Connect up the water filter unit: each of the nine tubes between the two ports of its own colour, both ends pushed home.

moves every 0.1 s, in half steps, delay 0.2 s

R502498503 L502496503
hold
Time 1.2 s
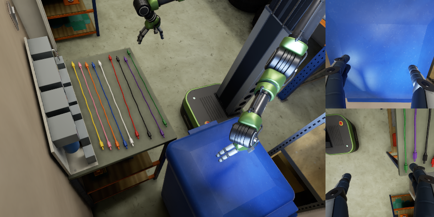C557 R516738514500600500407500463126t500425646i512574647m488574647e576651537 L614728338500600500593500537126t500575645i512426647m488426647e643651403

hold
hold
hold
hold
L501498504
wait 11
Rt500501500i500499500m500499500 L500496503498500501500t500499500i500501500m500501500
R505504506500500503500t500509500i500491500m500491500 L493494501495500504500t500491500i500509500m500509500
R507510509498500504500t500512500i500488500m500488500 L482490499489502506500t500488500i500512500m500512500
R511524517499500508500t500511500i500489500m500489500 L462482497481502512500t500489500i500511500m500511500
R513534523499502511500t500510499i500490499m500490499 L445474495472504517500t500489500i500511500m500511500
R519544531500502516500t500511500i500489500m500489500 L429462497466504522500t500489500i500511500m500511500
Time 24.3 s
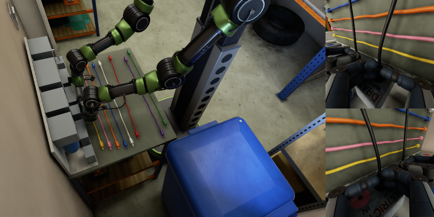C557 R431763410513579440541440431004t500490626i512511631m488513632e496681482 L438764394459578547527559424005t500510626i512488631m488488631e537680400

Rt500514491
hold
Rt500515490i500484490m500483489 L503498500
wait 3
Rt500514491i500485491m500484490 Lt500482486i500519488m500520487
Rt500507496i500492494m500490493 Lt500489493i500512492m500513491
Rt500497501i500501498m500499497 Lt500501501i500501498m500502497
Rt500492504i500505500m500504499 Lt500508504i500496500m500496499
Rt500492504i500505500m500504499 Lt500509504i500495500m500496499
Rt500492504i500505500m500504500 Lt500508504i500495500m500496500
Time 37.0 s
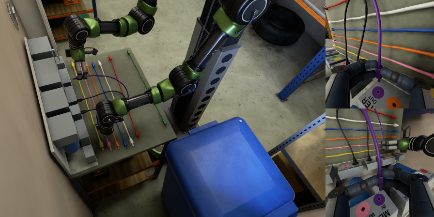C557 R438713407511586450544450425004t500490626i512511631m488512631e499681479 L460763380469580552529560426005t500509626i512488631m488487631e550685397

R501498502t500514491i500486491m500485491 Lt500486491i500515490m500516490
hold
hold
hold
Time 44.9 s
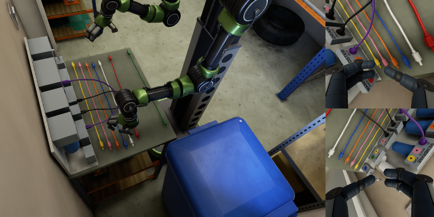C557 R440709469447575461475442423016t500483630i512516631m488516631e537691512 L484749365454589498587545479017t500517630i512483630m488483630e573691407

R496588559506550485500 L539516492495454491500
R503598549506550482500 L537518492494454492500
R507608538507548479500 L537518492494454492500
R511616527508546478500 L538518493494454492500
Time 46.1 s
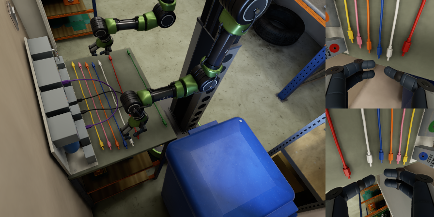C557 R442755487460591506416466458016t500483630i512516631m488516631e529691508 L501756360478592466585535539017t500517630i512483630m488483630e576691409

hold
hold
hold
R503510498500498497500t500497500i500503500m500503500 L501504502502506496500t500503500i500498500m500498500
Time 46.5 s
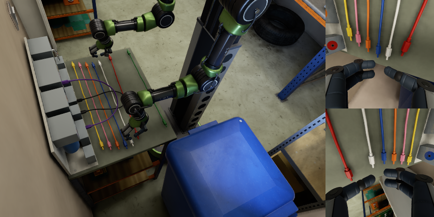C557 R442756487461592507415467459016t500483630i512516631m488516631e529691508 L501756360478591466585535540017t500517630i512483630m488483630e576691409

R505520496503496495500 L500510503501512492500
R508536494505494491500 L499520506503520488500m500498500
R511546491508492484500 L498526507502528483500
R513554490508492481500 L499532508504534479500
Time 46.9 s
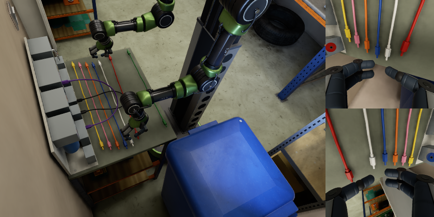C557 R442759487463593507415470457021t500480630i512519631m488519631e527691508 L501757361480592468588532536021t500520630i512481630m488482631e575691408

R514556489510492480500 L497534510504536479500
R510550490510494480500 L497536510505538478500
R508540494509496483500 L497536510505538478500
R503528498506498485500 L497534510504536479500
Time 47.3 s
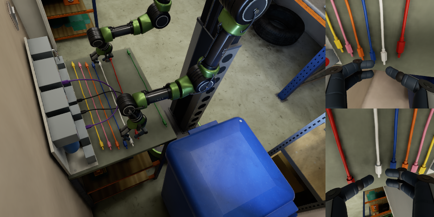C557 R444768485473596511414481452022t500480630i512519631m488519631e521691505 L501763362485595473596521519022t500520630i512481630m488481631e571691406

R502518499504498489500 L499534508504532482500
R501512502503500490500 L499536508502522486500
R503508500502500493500 L501536504501514492500
R505506503 L507528502
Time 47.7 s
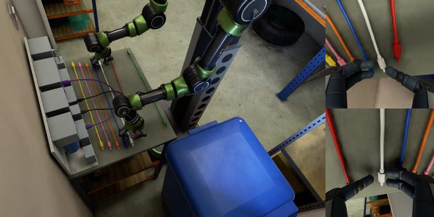C557 R445772485480597514414489451022t500480630i512519631m488519631e516690502 L500769363491597478599510501022t500520630i512481630m488481631e566690405

R507504502 L513518500
R504504502502500499500 L518508501
R500506500 L518504501
L513504500
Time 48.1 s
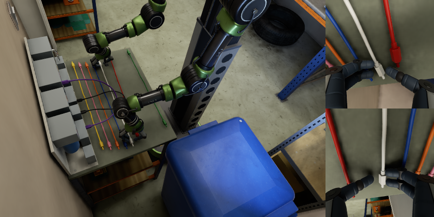C557 R445773485482597514413491451022t500480630i512519631m488519631e515690502 L501773364492597478600508499022t500520630i512481630m488481631e565690405

L504506499i500500501
hold
hold
hold
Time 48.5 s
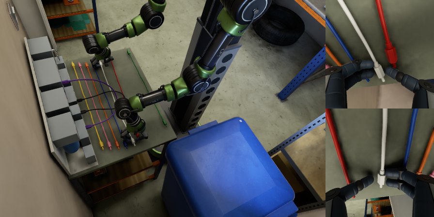C557 R445773485482597515413492451022t500480629i512519631m488519631e514689501 L503773364491597478600508499022t500520629i512480630m488481631e566690405

hold
Li500501500
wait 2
R500502497t500505500i500495500m500495500 L498502497t500495500m500505500
R499502493 L496502495
Ri500495500m500495500 L496502495m500505500
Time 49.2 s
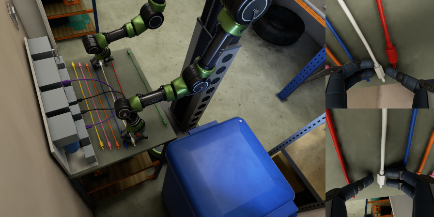C557 R445773485482597515413492451022t500480629i512519631m488519631e514689501 L503773363492597478600508499022t500520629i512480631m488481631e566690405

Rt500504501i500495500m500495500 Lt500495500m500505500
Rt500504501i500495500m500495500 Lm500504500
Rt500499501i500499500m500495500 Lt500495500m500504500
Rt500500499i500499499m500499499 L502504499t500496498i500504499m500503499
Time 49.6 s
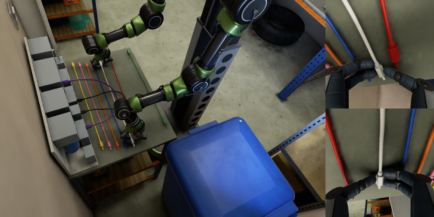C557 R445773484482597515413492451010t500485629i512514631m488513631e514689501 L502773363491597478600509499013t500514629i512481631m488487630e566690405

R503500500498500501500t500504498i500497498m500498498 L502502499t500486490i500512494m500511494
R503494500497500505500m500498498 L502494499500500500500t500479482i500520490m500518489
R503484500495500509500 L503482500501500502500t500478481i500520488m500520487
R503472500494498512500 L503472500501500504500t500481484i500518490m500521487
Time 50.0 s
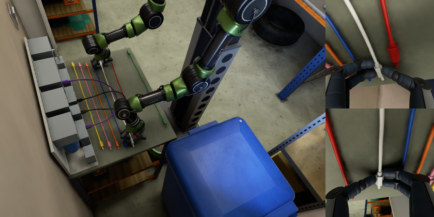C557 R445773484482597515413491451009t500486629i512513631m488512631e514689501 L502773363491597478600509498007t500509627i512484630m488487631e566690405

R503464500493498513500t500504498i500496498m500496498 L501466502501502507500
R504472502496498511500t500505497 L502474503
R504482502 Li500517490
hold
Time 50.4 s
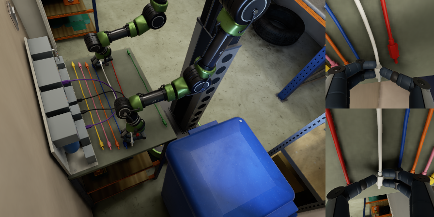C557 R445769483476596511414484451009t500486629i512513631m488512631e520690504 L502769363488597479599511498005t500508626i512486629m488487631e569690406

Rt500506497i500495498m500495497
hold
Rt500507496i500494497m500494497 L502498499
hold
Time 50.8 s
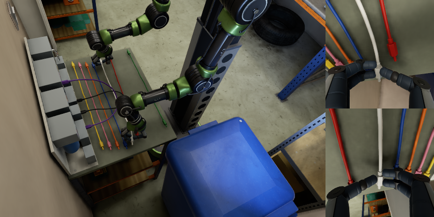C557 R445768484474596511415482450008t500487629i512513631m488512631e521690504 L502768363488597479599512498005t500508626i512486629m488487631e569690406

hold
Rt500508495i500493496m500493496
hold
hold
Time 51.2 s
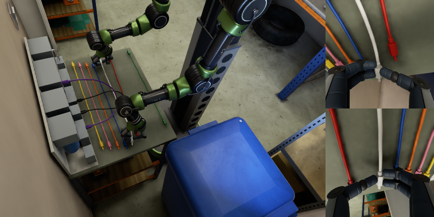C557 R445768484474596511415482450007t500488628i512513631m488512631e521690504 L502768363488597479599512498005t500508626i512486629m488487631e569690406

Rt500509496i500491496m500491496
hold
Rt500509495i500491495m500491495
Rt500510494i500490494m500490494
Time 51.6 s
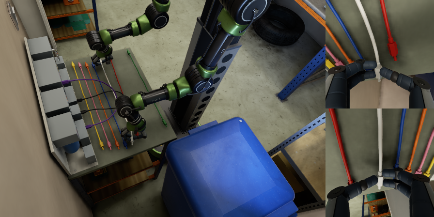C557 R445768484474596511415482450006t500489628i512513631m488512631e521690504 L502768363488597479599512498005t500508626i512486629m488487631e569690406

hold
Rt500511493i500489494m500489493
hold
hold
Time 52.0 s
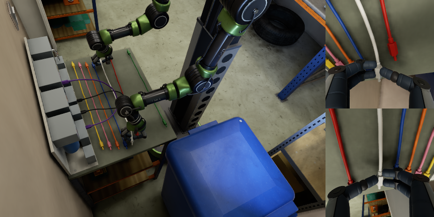C557 R445768484474596511415482450006t500489627i512512631m488512631e521690504 L502768363488597479599512498005t500508626i512486629m488487631e569690406

Rt500512493i500488493m500488493
hold
Rt500512492i500487492m500487492
hold
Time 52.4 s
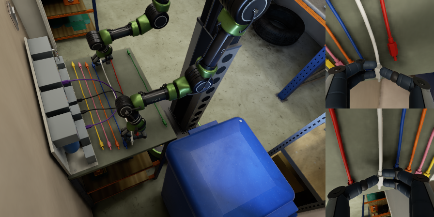C557 R445768484474596511415482450005t500489627i512512631m488512631e521690504 L502768363488597479599512498005t500508626i512486629m488487631e569690406

Rt500513491i500486492m500486491
hold
R504498502 L501500502500498500500
R505498503498502501500t500514491i500485491m500485491 L504498502501494502500
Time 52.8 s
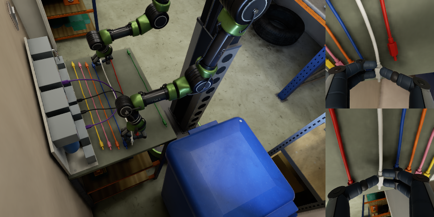C557 R445768484474596511415482450005t500490626i512513631m488512631e521690504 L502768363488597479599512498005t500508626i512487629m488487631e569690406

R507496505497502502500 L505498503501486504500
R511494507492504503500 L511494504501474507500
R513492507491504502500t500515490i500484490m500484490 L513492507503464510500
R515490509490506503500 L516492508503458513500
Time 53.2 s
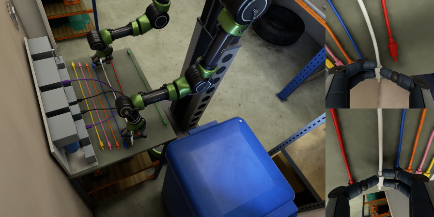C557 R446768484473596510415481451005t500490626i512512631m488512631e522691505 L502768363487597478599513502005t500508626i512487629m488487631e570690406

R516490510490506503500t500516489i500483490m500483489 L519492511504454515500
R524490514491506502500 L526492513504452515500
R535490518491506502500 L537492522504454512500
R562494533494504499500t500517488i500482489m500482489 L565494538503466508500
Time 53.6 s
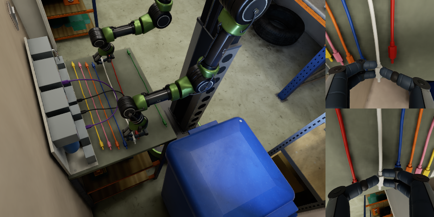C557 R448767485472596506414478455005t500490626i512512631m488512631e527691507 L504767364486596477595520525005t500508626i512487629m488487631e573691407

R587496549498502497500 L592496555502480503500
R605500560501500494500t500518487i500482488m500481488 L612500565503492500500
R609502561502500493500 L614502568503498498500
R588514548504500492500t500518486i500481487m500480487 L592514552505500493500
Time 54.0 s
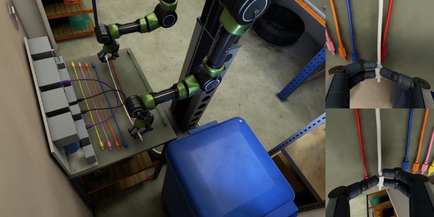C557 R457766490473596503413477457004t500490626i512512631m488512631e538691512 L514766370486596476588523542005t500508626i512487629m488487631e586691413

R560528531504500489500 L561528536506500488500
R530538515504500489500 L531538516506500488500
R512540506504500489500t500519485i500480486m500479486 L512540509506500488500
R501530502 L502528503505500491500
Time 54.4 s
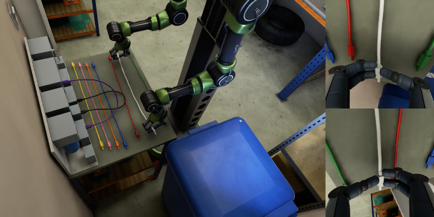C557 R471768498477597505412482457004t500491626i512512631m488512631e547689514 L529769379490597478588519543005t500508626i512487629m488487631e594690416

hold
hold
hold
L503500500
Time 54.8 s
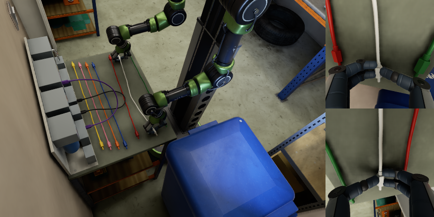C557 R472773498481598507411486457004t500491626i512512631m488512631e544690514 L529773379495598480589513543005t500508626i512487629m488487631e592690415

hold
hold
hold
R500500500
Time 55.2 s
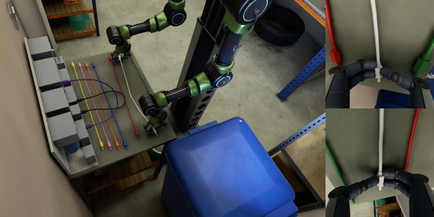C557 R472773499481598507411486457004t500491626i512512631m488512631e544690514 L530773379495598481589513543005t500508626i512487629m488487631e592690415

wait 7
R502498499
hold
hold
hold
hold
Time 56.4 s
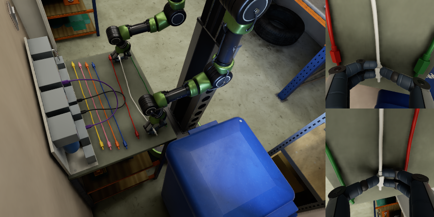C557 R472773498481598507411486457004t500491626i512512631m488512631e544690514 L529773379495598481589513543005t500508626i512487629m488487631e592690415

hold
R501500502t500518486i500481487m500480487 Lt500482486i500515491m500520487
Rt500510494i500489492m500488492 Lt500491494i500509496m500512493
Rt500498501i500499497m500499497 Lt500503501i500501500m500502498
Rt500492503i500504499m500504499 Lt500509504i500497502m500497500
Rt500491504i500504499m500505499 Lt500510504i500496502
Rt500492503i500505500m500505500 Lt500509504i500495502m500496500
Rt500497501i500502500m500502500 Lt500504501i500497501m500498500
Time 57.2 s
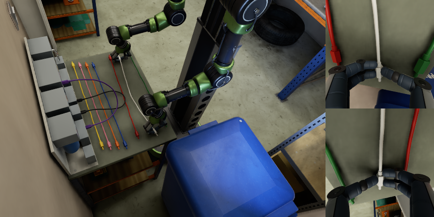C557 R471773498481598507411486457011t500486628i512514630m488514630e544690514 L529773379495598481589513543011t500513628i512486630m488486631e592690415

Li500499500
Rt500501500 Li500501500
hold
Lt500501501
hold
R502490499 L501492502497500502500
R503472500498500504500 L503472500496500508500
R496450498496500511500 L498450497493500513500
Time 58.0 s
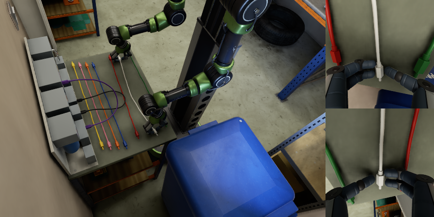C557 R472773498481598507411486457017t500482629i512517630m488517630e544690514 L529773379495598481589513543017t500518629i512484631m488483631e592690415

R481434492495500519500 L484430490490500520500t500499500
R458430482494500525500 L463428476487500523500
R427440468495500527500 L433438456486500524500
R400454457496502524500 L407454441485500522500
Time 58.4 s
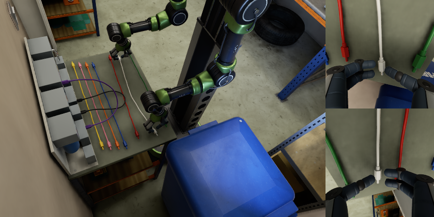C557 R470766498475597505412479457017t500482629i512517630m488517630e548689515 L528766378488596477588521542018t500518630i512484631m488483631e597689418

R382468450498502520500 L389468430485498517500
R375478448501502514500 L383478426489498509500
R375484448505500509500 L382484425491498502500
R388486451505500503500 L394486430495500497500
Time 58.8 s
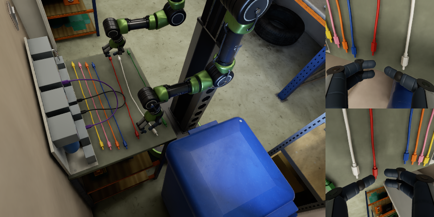C557 R454758491463593503415468458017t500482629i512517630m488517630e538691512 L514758369477592469585534540017t500518630i512484631m488483631e587691413

R408490461506500501500 L413490444496500495500
R435492472504500499500 L438492460499500496500
hold
hold
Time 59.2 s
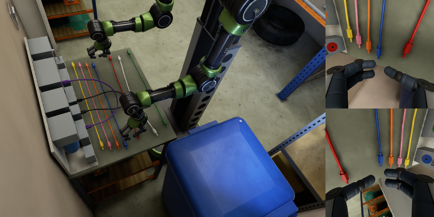C557 R436757483461592506416467457017t500482629i512517630m488517630e522691505 L497757358479592466585534540017t500517630i512484631m488483631e570691406

hold
R501498502
R500498500 L500498500
hold
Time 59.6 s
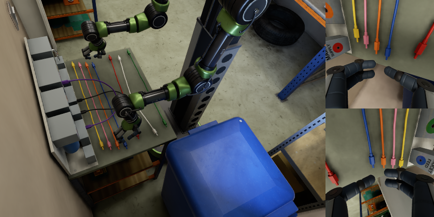C557 R434756482461592507416468457017t500482629i512517630m488517630e520690504 L494756356480592466585534540017t500517630i512484631m488483631e568690405

hold
hold
hold
hold
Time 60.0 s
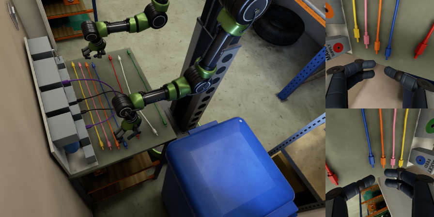C557 R433756482461592507416468457017t500482629i512517630m488517630e519690504 L494756356480592467585534540017t500517630i512484631m488483631e568690405

hold
hold
R504500502 L504500502
hold
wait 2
